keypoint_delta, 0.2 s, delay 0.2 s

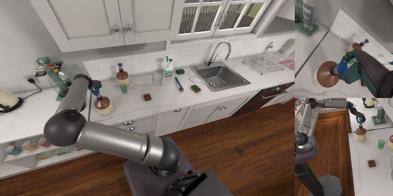R -387 583 557, -1 100 1, -11 -1 99, 33, tips 14 22 124, 24 71 125, 6 71 124, -10 43 56, -22 41 51. Base. Camera 833, 0 76 65, 100 0 0

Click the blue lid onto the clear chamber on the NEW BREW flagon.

R499496501500498513503500483t505541483i498480494m499480493r500499500l501499501 B500500500
